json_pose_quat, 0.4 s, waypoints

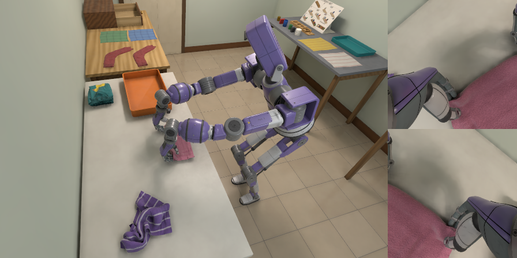R 652 -128 31, -50 0 -86, 86 0 -50, 25, tips 15 27 124, 21 67 125, 4 67 125, -12 68 122. L 653 85 32, -51 0 -86, -86 0 51, 25, tips 15 -26 125, 21 -66 125, 4 -67 126, -13 -67 122. Base. Camera 820 857 1034, -23 -66 -71, -96 28 5
{"right": {"position": [0.652, -0.128, 0.031], "rotation": [0.186, -0.683, -0.683, 0.183], "gripper": 0.025, "thumb": [0.015, 0.027, 0.124], "index": [0.021, 0.067, 0.125], "middle": [0.004, 0.067, 0.125], "ring": [-0.012, 0.068, 0.122]}, "left": {"position": [0.653, 0.085, 0.032], "rotation": [0.186, 0.682, -0.682, -0.189], "gripper": 0.025, "thumb": [0.015, -0.026, 0.125], "index": [0.021, -0.066, 0.125], "middle": [0.004, -0.067, 0.126], "ring": [-0.013, -0.067, 0.122]}, "base": [0.000, 0.000, 0.000]}

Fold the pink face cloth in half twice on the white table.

{"right": {"position": [0.675, -0.128, 0.036], "rotation": [0.132, -0.695, -0.695, 0.130], "index": [0.021, 0.068, 0.125]}, "left": {"position": [0.677, 0.085, 0.035], "rotation": [0.131, 0.694, -0.695, -0.133], "index": [0.021, -0.067, 0.126]}}
